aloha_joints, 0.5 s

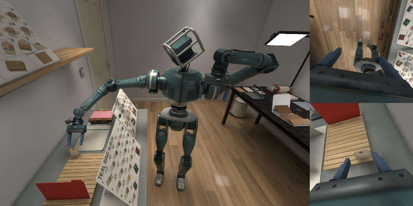R joints 45 82 -72 57 -29 39 104, 475 -640 956, 70 18 -69, 25 -97 0, 66. L joints 152 42 -111 112 139 -97 64, 312 163 1317, 0 0 -100, 0 -100 0, 110. Torso joints 490. Base. Camera 1017 -11 1649, -85 -16 -50, -20 98 2
[2.648, 0.738, -1.932, 1.951, 2.425, -1.688, 1.119, 1.00, 0.791, 1.432, -1.262, 1.003, -0.508, 0.679, 1.822, 0.60, 0.490, 0.000, 0.000, 0.000]

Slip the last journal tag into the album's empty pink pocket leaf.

[2.648, 0.738, -1.932, 1.952, 2.425, -1.688, 1.119, 1.00, 0.809, 1.339, -1.262, 0.902, -0.543, 0.690, 1.820, 0.60, 0.490, 0.000, 0.000, 0.000]
